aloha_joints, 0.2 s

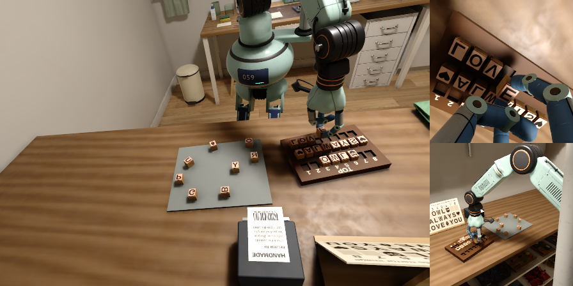R joints -30 43 85 -5 47 -87, 483 288 891, -1 0 -100, -49 87 0, 30, tips 0 28 103, 18 10 147, -17 9 147. Torso joints 289. Camera 1024 230 1356, -64 -35 -68, -32 93 -17
[-0.522, 0.746, 1.484, -0.083, 0.815, -1.510, 0.21, 0.000, 0.028, 0.103, 0.018, 0.010, 0.147, -0.017, 0.009, 0.147, 0.289]

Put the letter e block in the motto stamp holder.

[-0.513, 0.748, 1.507, -0.069, 0.783, -1.528, 0.10, 0.000, 0.028, 0.102, 0.007, 0.009, 0.143, -0.006, 0.008, 0.143, 0.289]
